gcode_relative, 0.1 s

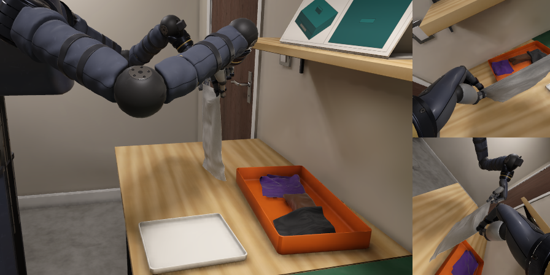R 527 -114 321, 14 27 -95, -24 94 23, 0, tips 6 46 123, 17 48 125, 7 45 63, -10 43 56, -22 42 51. L 525 106 305, -6 -33 -94, -100 1 6, 0, tips 14 -41 125, 17 -51 126, 7 -45 63, -10 -43 56, -22 -42 51. Base. Camera 265 -1173 520, 20 94 -28, 98 -20 2

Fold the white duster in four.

T1 G91 G1 X0.5 Y-1.4 Z-0.4
T2 G91 G1 X-0.3 Y-1.4 Z3.0 A0.7 B-0.1 C-0.4 S0.0
